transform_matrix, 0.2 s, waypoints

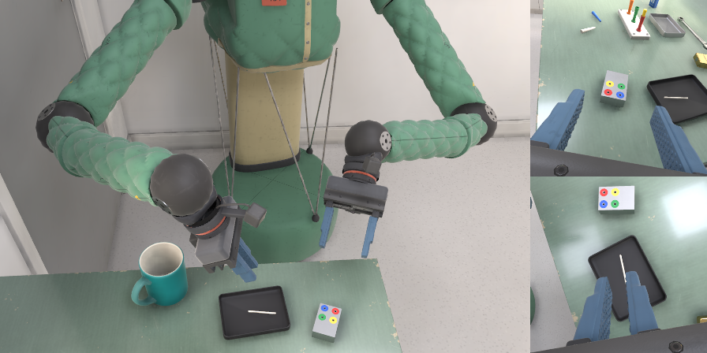R 917 -279 134, 14 42 -90, 95 -31 0, 16. L 882 -96 100, 77 -46 -45, -51 -86 0, 66. Camera 1428 -374 839, -70 17 -69, 23 97 0
right matrix: 0.279 0.950 0.142 0.917 0.853 -0.313 0.418 -0.279 0.441 0.004 -0.898 0.134; gripper: 0.016
left matrix: 0.385 -0.510 0.769 0.882 -0.229 -0.860 -0.456 -0.096 0.894 -0.001 -0.448 0.100; gripper: 0.066

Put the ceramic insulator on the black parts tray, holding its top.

done
